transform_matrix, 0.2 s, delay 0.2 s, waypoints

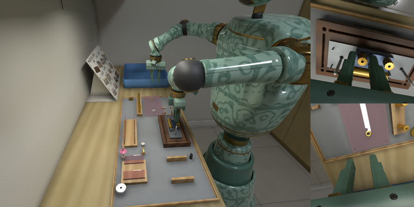R 398 -334 139, 0 0 -100, 100 -1 0, 27. L 328 -23 70, 0 1 -100, 2 100 1, 24. Base. Camera 528 703 570, -11 -86 -49, -99 11 3
right matrix: 0.014 1.000 0.003 0.398 1.000 -0.014 0.003 -0.334 0.003 0.003 -1.000 0.139; gripper: 0.027
left matrix: -1.000 0.021 -0.001 0.328 0.021 1.000 0.009 -0.023 0.002 0.009 -1.000 0.070; gripper: 0.024
base: 0.000 0.000 0.000

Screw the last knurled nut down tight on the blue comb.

right matrix: 0.004 1.000 0.000 0.398 1.000 -0.004 0.006 -0.334 0.006 0.000 -1.000 0.139
left matrix: -0.969 -0.247 0.000 0.327 -0.247 0.969 0.001 -0.023 0.000 0.001 -1.000 0.070; gripper: 0.007
base: -0.001 0.000 0.000
